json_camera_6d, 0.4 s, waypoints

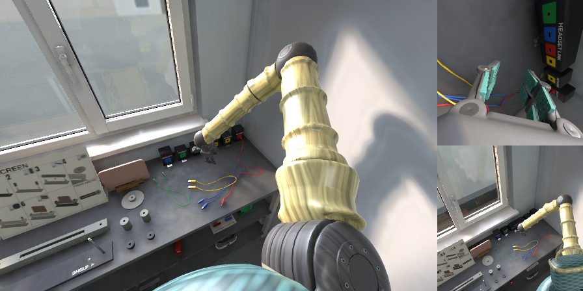R -33 66 1063, 17 40 90, 26 -90 35, 51. Camera 845, 0 -75 -66
{"arm": {"position": [-0.033, 0.066, 1.063], "rotation": [-0.951, -0.170, 0.259, 0.257, -0.899, 0.355], "gripper": 0.051}}

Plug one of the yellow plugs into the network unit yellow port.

{"arm": {"position": [-0.093, 0.115, 1.005], "rotation": [-0.993, -0.116, -0.010, 0.079, -0.727, 0.682], "gripper": 0.052}}
